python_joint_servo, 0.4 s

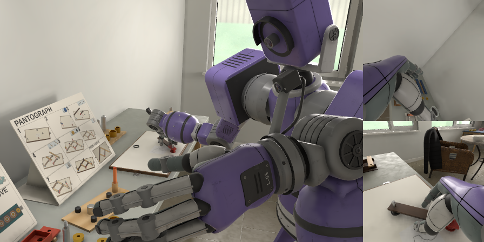R joints -2 38 60 74 -8 -90 132, 18 -777 853, 1 -54 -84, -100 -3 1, 20, tips 15 22 124, 15 72 126, 6 43 70, -10 39 63. L joints 55 30 12 136 35 -89 92, 516 243 1248, 70 -66 -28, -69 -72 -2, 96, tips 15 12 123, 21 -106 124, 4 -106 125, -13 -107 122. Torso joints 458. Base. Camera 622 547 1422, -43 -85 -30, -90 44 4
right.servo_j([-0.037, 0.667, 1.047, 1.290, -0.135, -1.573, 2.302])
right.gripper.move(0.020)
right.move_thumb(0.015, 0.022, 0.124)
right.move_index(0.015, 0.072, 0.126)
right.move_middle(0.006, 0.043, 0.070)
right.move_ring(-0.010, 0.039, 0.063)
left.servo_j([0.960, 0.530, 0.207, 2.380, 0.607, -1.554, 1.609])
left.gripper.move(0.096)
left.move_thumb(0.015, 0.012, 0.123)
left.move_index(0.021, -0.106, 0.124)
left.move_middle(0.004, -0.106, 0.125)
left.move_ring(-0.013, -0.107, 0.122)
torso.move(0.458)
base.move(0.000, 0.000, 0.000)

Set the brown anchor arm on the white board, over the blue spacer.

right.servo_j([-0.063, 0.654, 1.079, 1.385, -0.130, -1.643, 2.273])
right.gripper.move(0.021)
right.move_thumb(0.016, 0.022, 0.124)
right.move_middle(0.006, 0.043, 0.073)
right.move_ring(-0.010, 0.040, 0.065)
left.servo_j([0.959, 0.530, 0.208, 2.380, 0.608, -1.553, 1.609])
